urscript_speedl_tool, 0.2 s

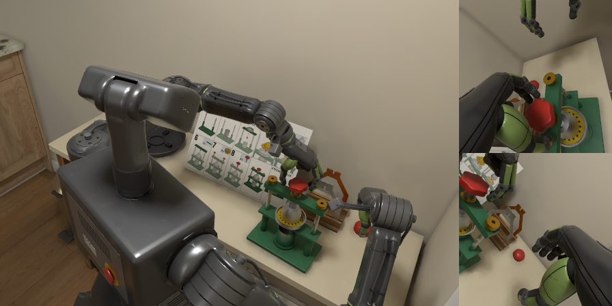R 377 701 652, 12 98 18, 21 -20 96, 62, tips 15 8 124, 21 85 125, 4 85 125, -13 86 122, -28 88 109. L 236 713 786, 0 100 0, -100 0 10, 61, tips 15 -9 124, 24 -85 125, 6 -85 125, -10 -40 63, -22 -40 56. Base. Camera 977, 4 62 78, 100 -7 0

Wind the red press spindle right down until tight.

speedl(in_tool([-0.002, 0.001, 0.001, 0.00, 0.00, 0.00]), a=5) # right
rq_move(90) # right
set_thumb([0.000, 0.000, 0.000]) # right
set_index([0.000, 0.000, 0.000]) # right
set_middle([0.000, 0.000, 0.000]) # right
set_ring([0.000, 0.000, 0.000]) # right
set_little([0.000, 0.000, 0.000]) # right
speedl(in_tool([-0.001, -0.005, 0.001, -0.02, -0.01, -1.79]), a=5) # left
rq_move(94) # left
set_thumb([0.000, 0.000, 0.000]) # left
set_index([0.000, 0.000, 0.000]) # left
set_middle([0.000, 0.000, 0.000]) # left
set_ring([0.000, 0.000, 0.007]) # left
set_little([-0.001, 0.001, 0.006]) # left
set_base([0.000, 0.000, 0.00])
